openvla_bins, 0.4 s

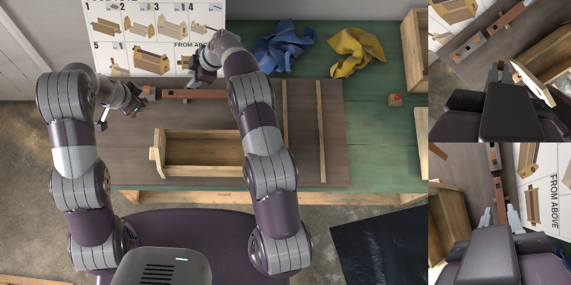R -62 -190 1348, -41 26 87, 1 -96 29, 34. L -207 -107 1284, 27 8 96, 69 68 -25, 11. Base. Camera 2192, -1 -29 -96

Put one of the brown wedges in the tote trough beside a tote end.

128 128 128 128 128 128 92 134 155 132 115 155 179 0 128 128 128
